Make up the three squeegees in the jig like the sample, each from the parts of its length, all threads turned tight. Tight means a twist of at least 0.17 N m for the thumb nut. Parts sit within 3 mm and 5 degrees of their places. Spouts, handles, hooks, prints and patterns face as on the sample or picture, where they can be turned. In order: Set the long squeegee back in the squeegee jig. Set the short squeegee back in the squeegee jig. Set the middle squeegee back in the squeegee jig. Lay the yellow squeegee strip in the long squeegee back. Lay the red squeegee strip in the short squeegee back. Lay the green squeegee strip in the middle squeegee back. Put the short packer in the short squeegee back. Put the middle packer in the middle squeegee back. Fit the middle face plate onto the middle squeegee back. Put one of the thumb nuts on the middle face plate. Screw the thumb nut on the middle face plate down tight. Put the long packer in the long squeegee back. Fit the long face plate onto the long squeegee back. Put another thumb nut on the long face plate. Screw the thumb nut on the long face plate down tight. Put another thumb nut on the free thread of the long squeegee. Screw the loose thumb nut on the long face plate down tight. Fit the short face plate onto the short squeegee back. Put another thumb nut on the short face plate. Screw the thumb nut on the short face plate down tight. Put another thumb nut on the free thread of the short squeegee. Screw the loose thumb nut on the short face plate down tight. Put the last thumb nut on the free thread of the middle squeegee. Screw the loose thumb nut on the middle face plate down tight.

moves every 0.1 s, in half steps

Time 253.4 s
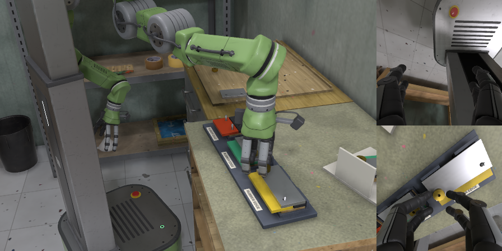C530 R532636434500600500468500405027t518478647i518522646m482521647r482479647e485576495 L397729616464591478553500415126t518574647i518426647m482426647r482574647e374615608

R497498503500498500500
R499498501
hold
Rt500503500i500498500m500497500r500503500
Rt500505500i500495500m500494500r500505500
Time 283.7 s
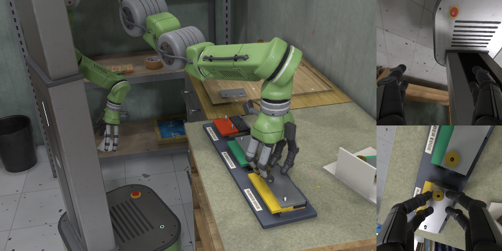C530 R539637429500600500581500559025t518480646i518520646m482520646r482480647e491585489 L397729616464591478553500415126t518574647i518426647m482426647r482574647e374615608

R499496499
Rt500499500i500496500m500495500r500505500
Ri500499500m500495500r500504500
Rt500511496i500485495m500486495r500514494
Rt500523490i500471486m500473485r500528485
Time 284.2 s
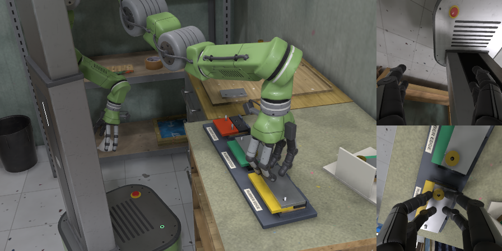C530 R539636429501600500581500559020t518481646i518517646m482511646r482488646e491585489 L397729616464591478553500415126t518574647i518426647m482426647r482574647e374615608

Rt500530484i500462476m500466476r500535476
R497498500500502500500t500529485m500472481r500528481
R497498500500506500500i500462476r500528481
R497498500500512500500r500528482
R497498500500518500500
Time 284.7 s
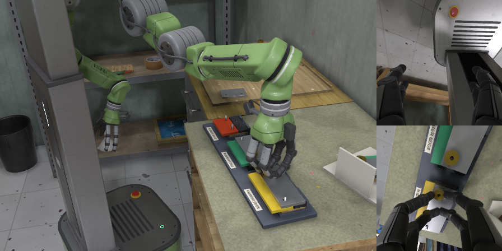C530 R539637429500600500583500555016t518484646i518516646m482505642r482495642e491585489 L397729616464591478553500415126t518574647i518426647m482426647r482574647e374615608

R496498499500522500500
R496498499500520500500
R497498500500516500500
hold
hold
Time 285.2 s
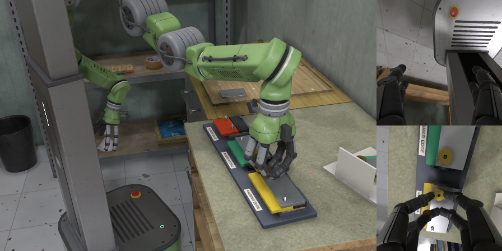C530 R538637429500600500590500543016t517484646i518516646m482505642r482495642e491586488 L397729616464591478553500415126t518574647i518426647m482426647r482574647e374615608

hold
R497498500500514500500
R496498499500524500500
R496498499500520500500
hold
